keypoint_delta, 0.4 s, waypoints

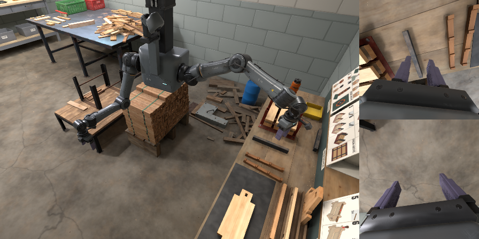R -665 1142 978, 0 100 0, 89 0 -45, 94. L 570 766 743, 0 100 0, -85 0 -52, 40. Base. Camera 1746, 1 66 75, 100 -2 0

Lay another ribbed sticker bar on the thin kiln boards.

R500500500500499500500499500 L446531402521501481486500518 B500500500
